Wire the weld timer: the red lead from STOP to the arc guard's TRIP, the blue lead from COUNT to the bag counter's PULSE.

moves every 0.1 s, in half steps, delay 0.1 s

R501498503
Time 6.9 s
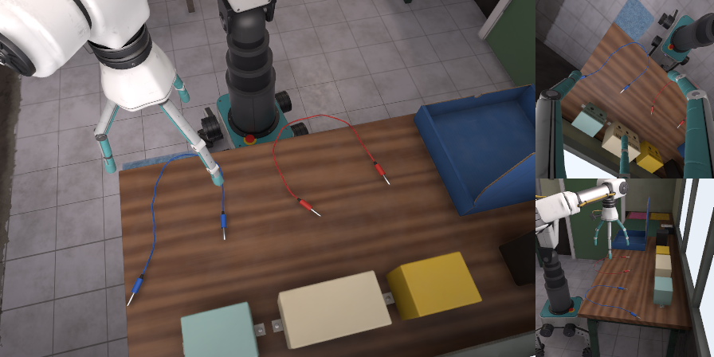C564 R460620322500600500592500539175t500404700i583548700m417548700e379561354

Rt500506500i495497500m505497500
R501500503t500512500i490494500m510494500
Rt500512500i490494500m510494500
Rt500511500i491495500m509495500
Rt500511500i490495500m510495500
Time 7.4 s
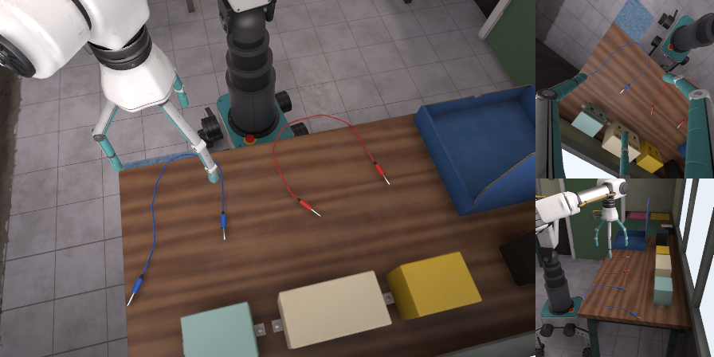C564 R460620322500600500592500539156t500416700i573542700m427542700e379561354

Rt500511500i491495500m509495500
Rt500511500i491495500m509495500
Rt500511500i491494500m509494500
Rt500511500i491494500m509494500
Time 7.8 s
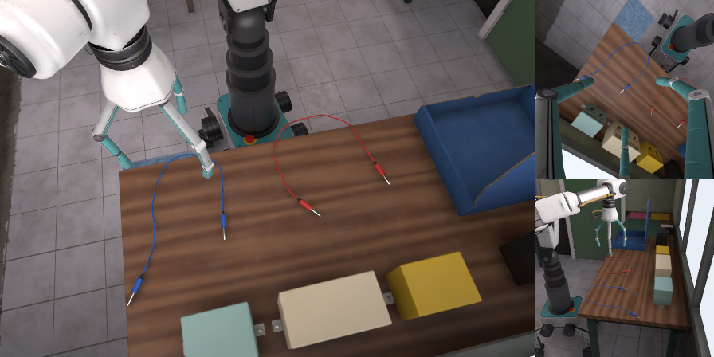C564 R460620322500600500592500539129t500430700i562536700m438536700e379561354

Rt500511500i490494500m510494500
R503498504t500511500i490495500m510495500
R502496505t500511500i490495500m510495500
R504496506t500512500i490494500m510494500
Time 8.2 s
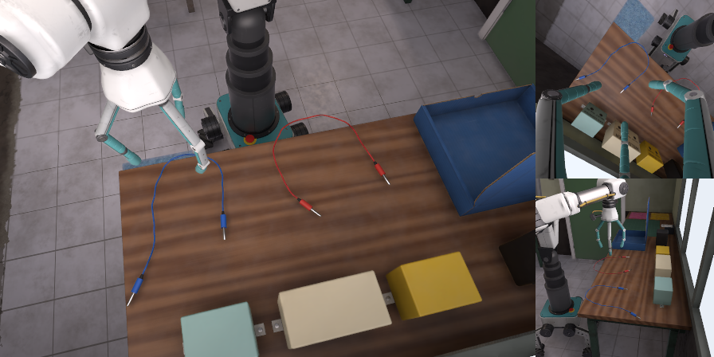C564 R460620322500600500592500539100t500445700i549528700m451528700e379561354

Rt500512500i490494500m510494500
Rt500512500i490494500m510494500
Rt500512500i489494500m511494500
Rt500512500i489494500m511494500
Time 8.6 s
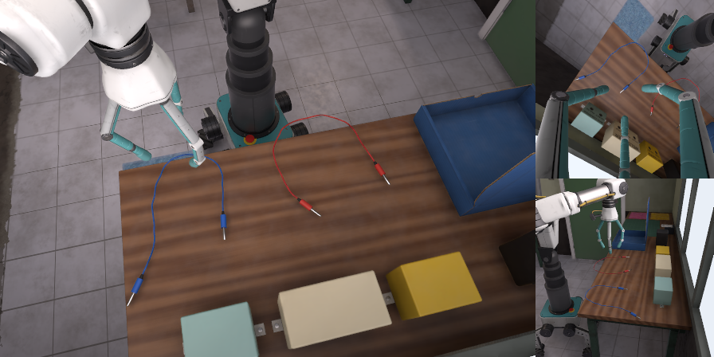C564 R460620322500600500592500539069t500461700i537521700m463521700e379561354

Rt500513500i489494500m511494500
Rt500506500i489494500m511494500
Rt500506500i495497500m505497500
Ri495497500m505497500 B498500500
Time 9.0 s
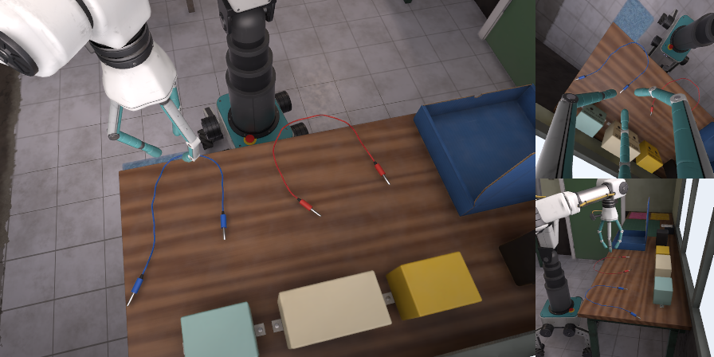C564 R460620323500600500592500539038t500476700i523513700m478513700e379561354

Rt500507498i494496498m506496498 B490500500
Rt500513496i484491495m516491495 B475500500
Rt500499500i501500500m499500500 B460500500
Ri505503502m495503502 B450499501
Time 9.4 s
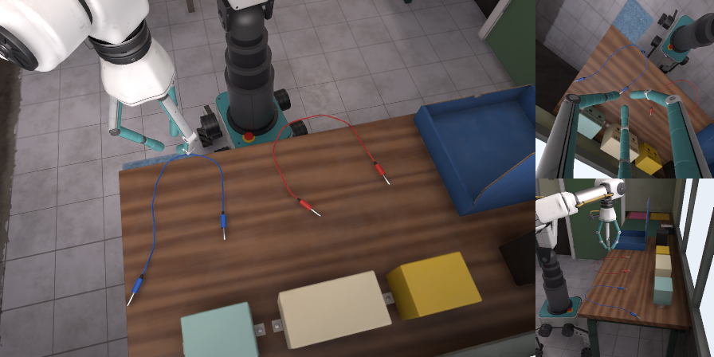C564 R459620326500600500592500539017t500485698i513507698m487507698e377561359

B449499501
B454499500
B466500500
B481500500
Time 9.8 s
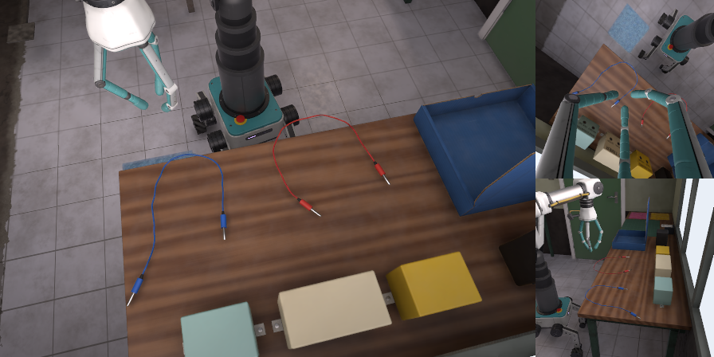C564 R450620347500600500592500540028t500480699i517510700m483510700e368561378

hold
hold
hold
hold
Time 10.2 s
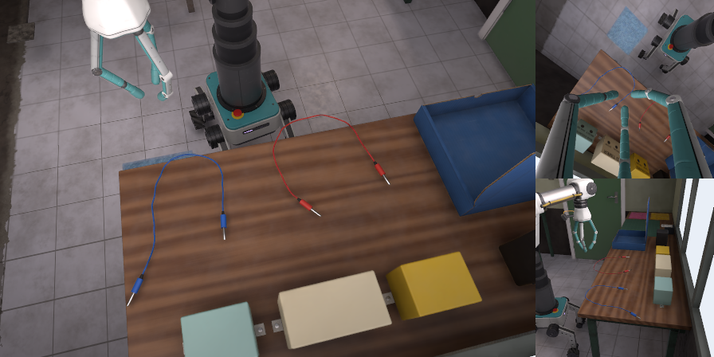C564 R448620351500600500592500540028t500479699i517510700m483510700e367561382

hold
hold
R504500502
R515506501495492502500
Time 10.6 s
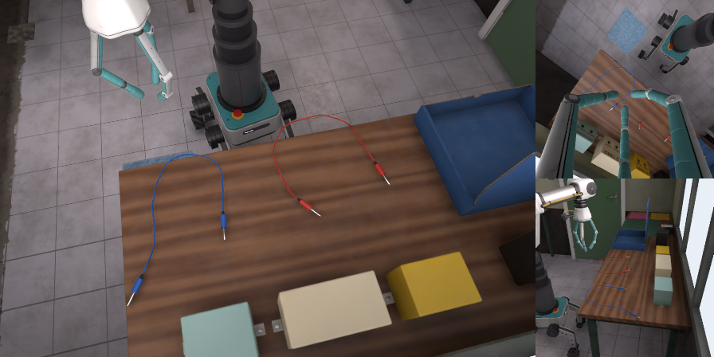C564 R448620351500600500592500540028t500479699i517510700m483510700e366561382

R530516497490482502500
R546528492483470503500
R559536489479462503500
R563542489477458502500
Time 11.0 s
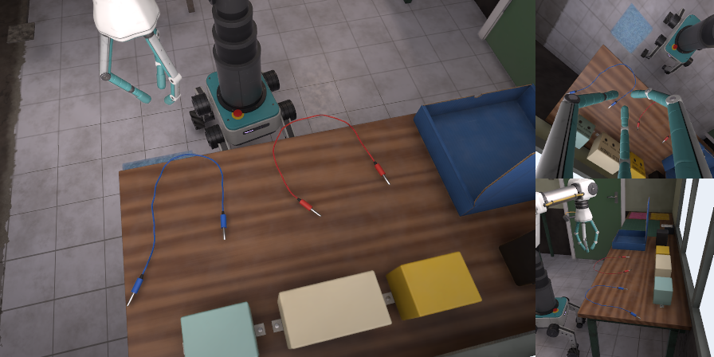C564 R452622350499600496589503546028t500479699i517510700m483510700e369560381

R566544488476456504500
R564544487476454504500
R564544487476454504500
R563544489476454504500e531496478
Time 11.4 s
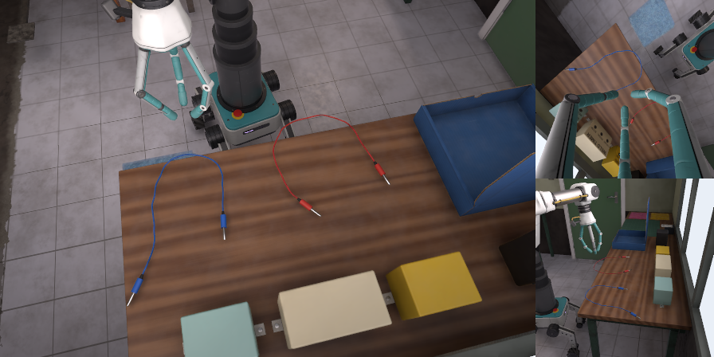C564 R462630346500599483575512565028t500479699i517510700m482510700e375558376

R561544490475456501500e534496481
R561546490475456501500
R559546489474456503500
R557546488476454504500
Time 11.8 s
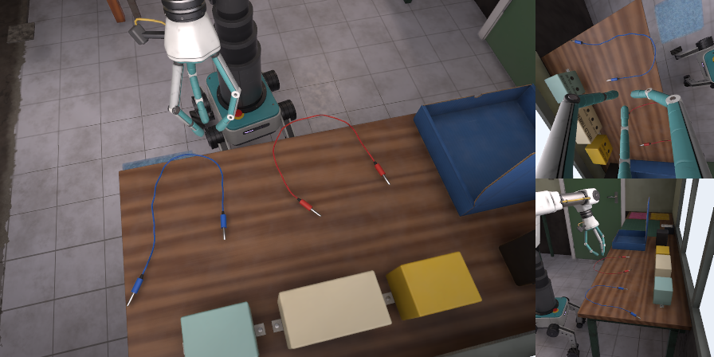C564 R472637343504595470557523579028t500479699i517510700m482510700e382556372

R557546488476454504500
R555544487476456504500
R555546489476456504500
R553546488474456503500e522512482
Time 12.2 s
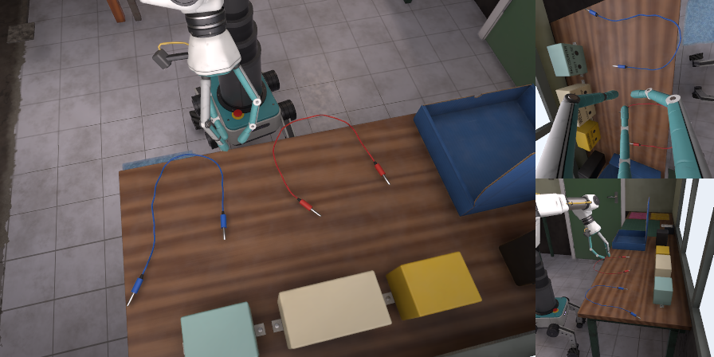C564 R481644340511591460535535587028t500479699i517510700m482510700e388557368

R550546489475454501500
R548546488477454502500
R547546490476454504500
R546546489476456504500
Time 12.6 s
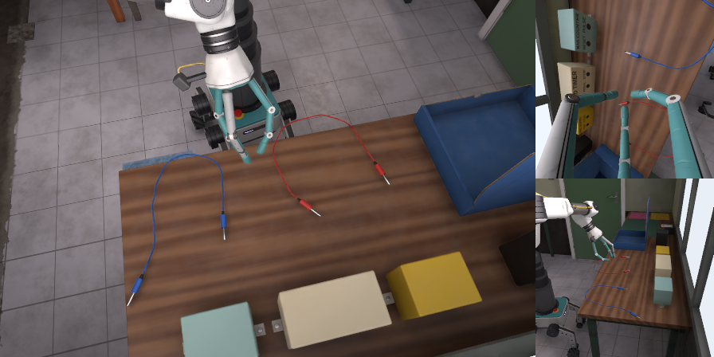C564 R490652337520585452512547587028t500479699i517510700m482510700e392559365

R545546491474456503500e519522485
R541544489474456503500
R538544490476454504500
R538546490476454504500
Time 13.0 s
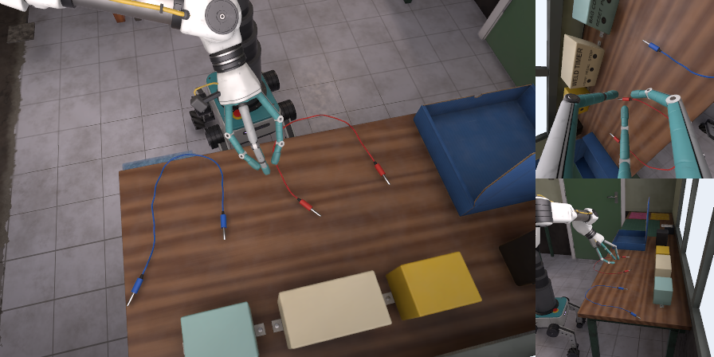C564 R498659334531579447490558581028t500479699i517510700m482510700e396563362

R536546491476454504500
R534546490476456504500
R529544490474456503500e483562494
R527546491477456502500e466574497
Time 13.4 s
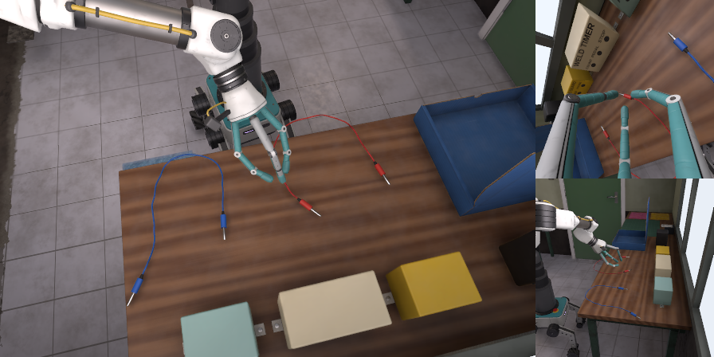C564 R505666332543572446470568567028t500479699i517510700m482510700e398568360

R522546491477456502500e459586502
R522544491479462501500e463576502
R520544492481470502500e478564500
R516544495488480501500e495548497
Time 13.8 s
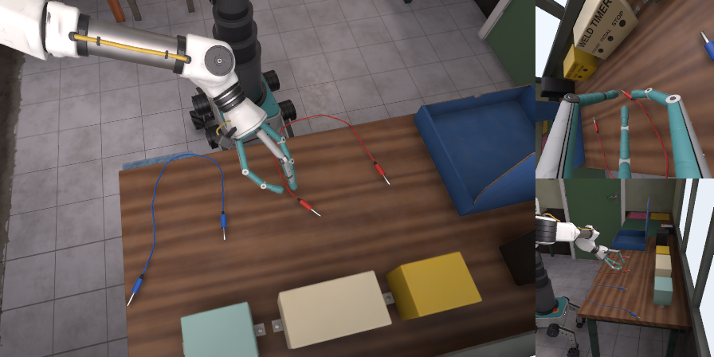C564 R509673331555567449455574549028t500479699i517510700m482510700e393579360

R513540495
R510530498
R506518501
hold
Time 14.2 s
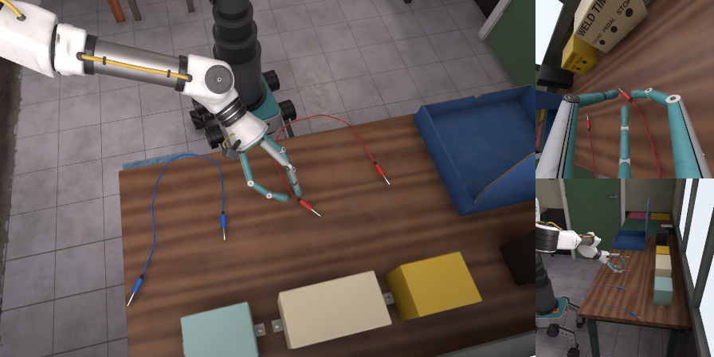C564 R512680329559564451451577542028t500479699i517510700m482510700e394586359

hold
hold
hold
R513504497
R524512492
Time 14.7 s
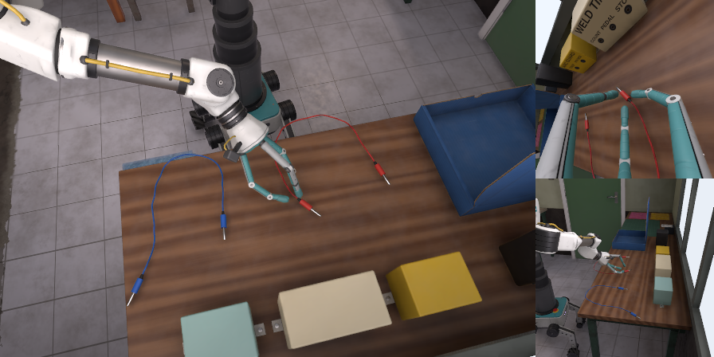C564 R512681329559564451451577541028t500479699i517510700m482510700e394587359

R535524488
R538530487
R531532491e535522488
R522532495e527518491
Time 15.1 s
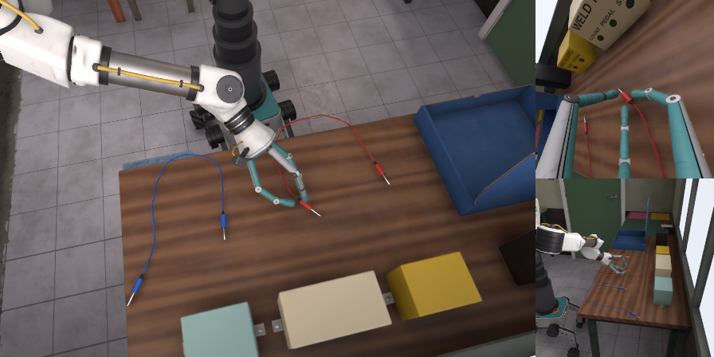C564 R516684327559564451451577541028t500479699i517510700m482510700e399589357

R513526497
R506520501t500502500i498498500m502498500
R502514501t500504500i496499500m504498500
Rt500504501i496500501m504500501
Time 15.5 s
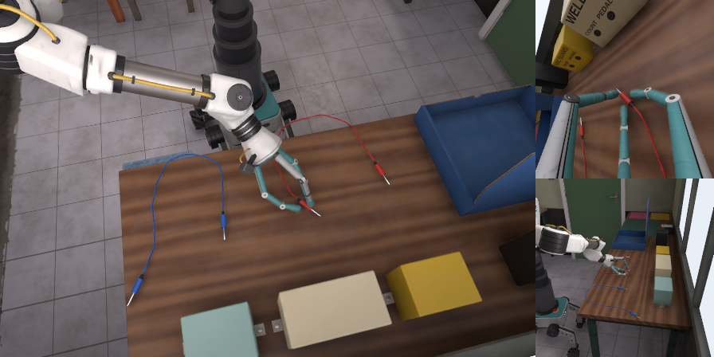C564 R519689327559564451451577541025t500480699i517507699m483507699e402592356

R499508502t500504500i496501501m504501501
Rt500505500i496502501m504502501
R498506504t500506500i495502501m505501501
R498506504t500505500i499504501m501504501
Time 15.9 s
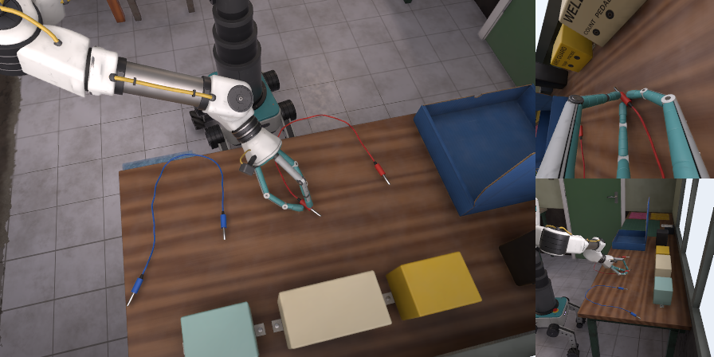C564 R519690327559564451451577541013t500486700i512503699m488503699e403593356

Rt500503499i496502499m504502499
Rt500505497i492500497m508500497
hold
hold
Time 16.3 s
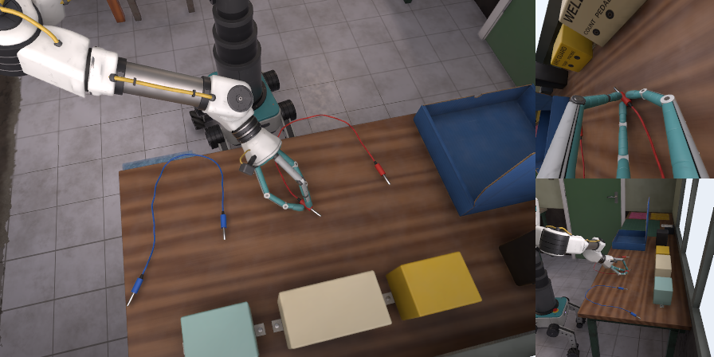C564 R519690327559564451451577541011t500487700i511502699m489502699e402593356

hold
R496490500
R495474493499502502500
R488460479500516500500
R486450462498530499500t500502500i493498498m507498498e500484500
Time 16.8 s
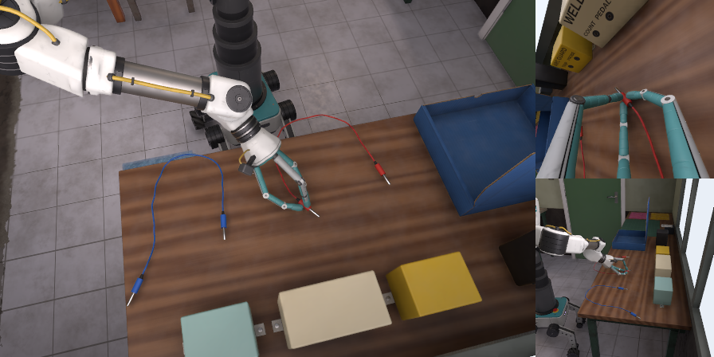C564 R519688326558564450451577542009t500490698i511504699m489504699e402592356

R482456446498540499500e511490496
R480464432496546498500m508497498e519496494
R476474423496548498500i492498498e526504493
R476480419496550498500m508497497
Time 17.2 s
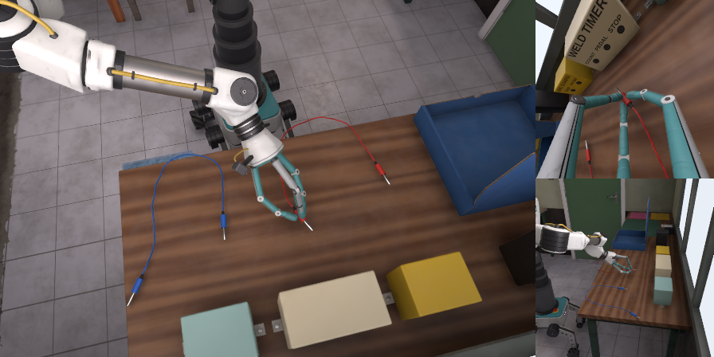C564 R515682316547563438462577550009t500490699i511504699m489504699e403590355

R477488417496550500500
R481492417496548500500
R484496425496544498500
R489498437496538498500e546512492
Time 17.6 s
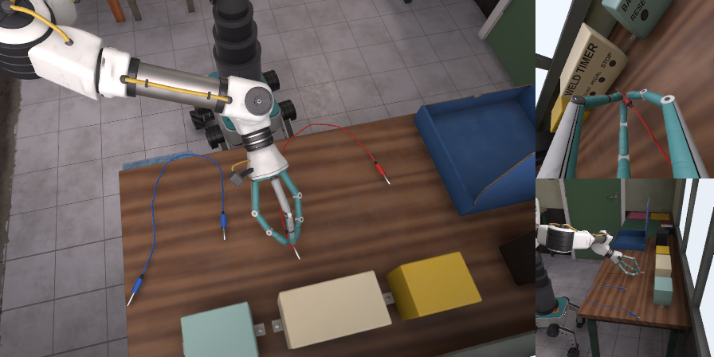C564 R510680301529562427477579557009t500490699i511504699m489503699e409592354

R494500450498528499500m508498498
R497500461
R499500475t500501500
R498500486m508498497
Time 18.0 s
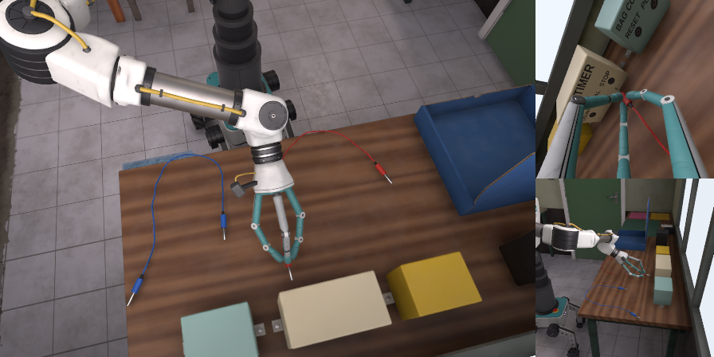C564 R508681293519561423486579559009t500490699i511504699m489504699e415593353

hold
hold
hold
R503494490502500501500t500503499i490496496m511496496
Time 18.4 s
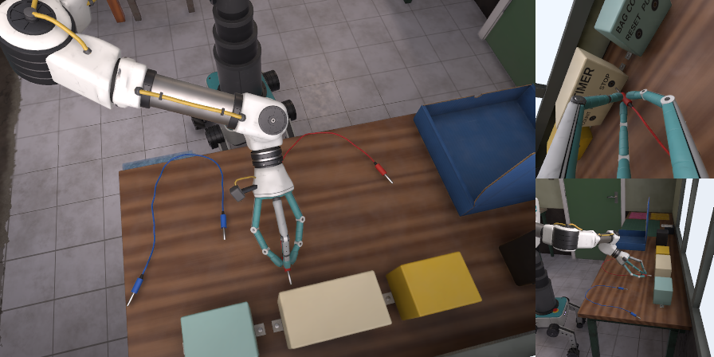C564 R508681291518561423486579559009t500490699i511504699m489504699e416594353

R505492480504498502500t500507497i484493493m516493493
R506492474t500510496i481491492m519491492
R505494476m520492492
R505496480i481493492
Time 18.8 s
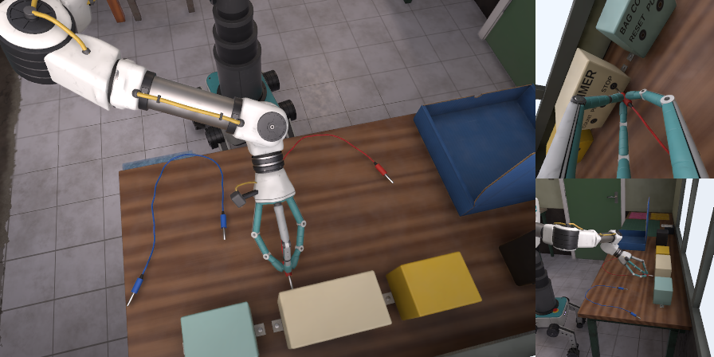C564 R508680288518562424485578561007t500491698i510502698m490503698e416593353

R504496482
R505496480
R506498479t500507498
R506498479
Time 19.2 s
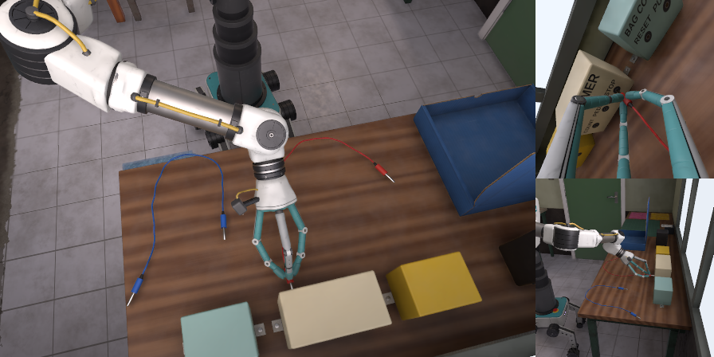C564 R509680285518562424485578561007t500492698i510502698m490503698e417593353

R507498477i480493493
R508498470
R507498468e514500498
R507496468t500505498i481492492m518491492
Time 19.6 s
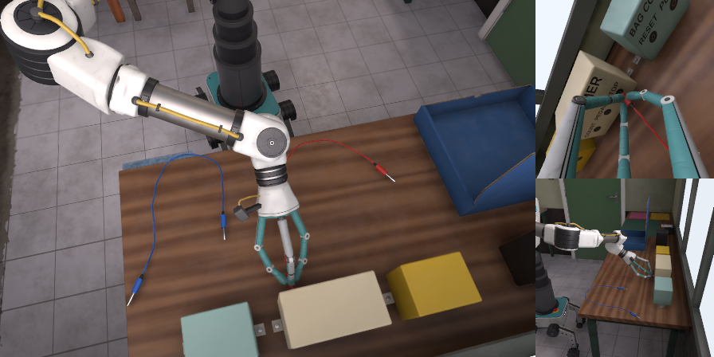C564 R510680282518563424485578561006t500494697i510504699m490505698e418594352

R506498465
Rt500506498i483490493m518489493
R504500473
hold
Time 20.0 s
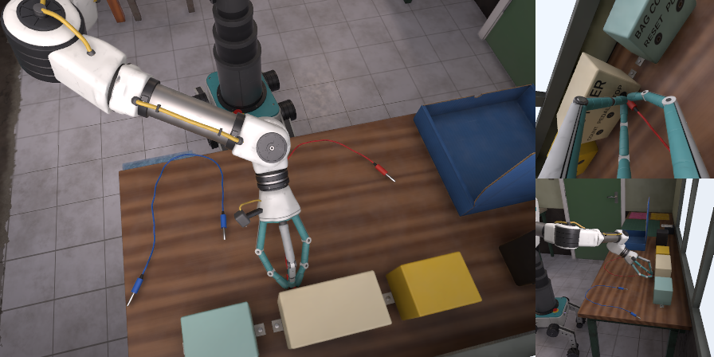C564 R511679279519563424485578561000t500500694i509505698m491502698e419593352

Rt500502500i483491494
Rt500497501i490495497m510498497
Rt500495503i493497499m507500499
Rt500497502i495498499m505500499
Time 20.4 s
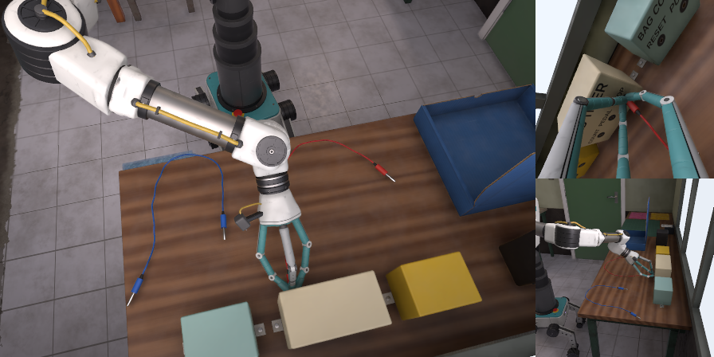C564 R511679278518563424485578561000t500499695i508503698m492500697e420593352

R502504501t500501500i498500500m502500500
R499504506t500502499i500501500m500501500
R498508517496502498500t500501499i500502500m499501500
R496510527494502499500t500499499i501502499m499502500
R494512535490502497500t500499499i501503499m499502499
